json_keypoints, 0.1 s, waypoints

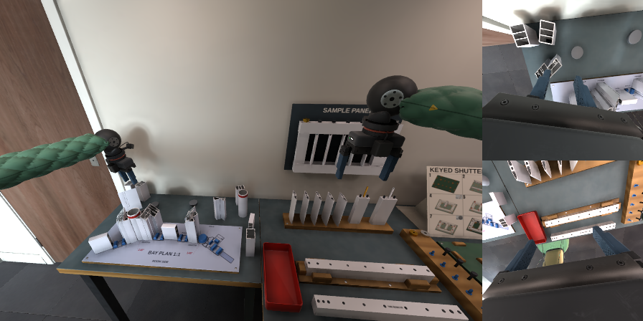R 595 -300 374, 0 0 -100, 0 -100 0, 110. L 794 569 182, 13 -6 -99, -32 -95 1, 45. Base. Camera 152 8 636, 89 6 -46, 7 -100 0
{"right": {"points": [595.6, -299.4, 493.7, 595.4, -234.7, 373.6, 595.4, -364.7, 373.9]}, "left": {"points": [778.1, 575.5, 301.1, 783.7, 537.8, 182.7, 804.7, 599.8, 182.1]}, "base": [0.0, 0.0, 0.000]}

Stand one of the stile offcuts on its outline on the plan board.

{"right": {"points": [595.3, -299.4, 493.9, 595.2, -234.5, 373.8, 595.2, -364.5, 374.0]}, "left": {"points": [843.6, 593.9, 272.4, 852.6, 556.6, 154.0, 871.0, 619.4, 153.8]}, "base": [0.0, 0.0, 0.001]}
